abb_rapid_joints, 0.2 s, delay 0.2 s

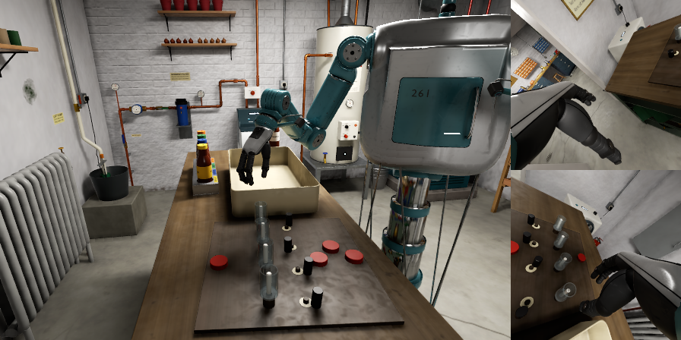R joints -2 22 26 123 22 -89 8, 375 -443 165, 0 0 -100, 94 -34 0, 48, tips 15 15 125, 24 78 125, 7 78 126. L joints 65 38 -68 125 38 -97 73, 436 129 260, 0 0 -100, -100 0 0, 96, tips 15 12 123, 21 -106 124, 4 -106 125. Torso joints 472. Base. Camera 1066 -166 453, -87 -35 -34, -37 93 -1
T_ROB_R: MoveAbsJ [-2.2,22.4,26.5,122.7,21.5,-89.5,7.7], vmax, fine, tool0;
T_ROB_R: g_MoveTo 47.9;
T_ROB_R: Set_thumb [15.2,15.4,124.7];
T_ROB_R: Set_index [24.0,78.3,124.9];
T_ROB_R: Set_middle [6.5,78.4,125.5];
T_ROB_L: MoveAbsJ [64.5,38.2,-67.5,125.4,38.2,-97.3,73.3], vmax, fine, tool0;
T_ROB_L: g_MoveTo 96.0;
T_ROB_L: Set_thumb [15.2,12.0,123.1];
T_ROB_L: Set_index [21.2,-105.7,124.2];
T_ROB_L: Set_middle [4.1,-106.2,125.3];
Set_torso [472.5];
Set_base [0.0,0.0,0.0];

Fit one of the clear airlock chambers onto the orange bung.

T_ROB_R: MoveAbsJ [-2.6,19.3,21.6,118.2,17.0,-82.6,7.9], vmax, fine, tool0;
T_ROB_R: g_MoveTo 47.6;
T_ROB_R: Set_index [24.0,78.2,124.9];
T_ROB_R: Set_middle [6.6,78.9,125.7];
T_ROB_L: MoveAbsJ [64.5,38.2,-67.5,125.4,38.2,-97.2,73.2], vmax, fine, tool0;
Set_base [0.0,0.1,0.0];
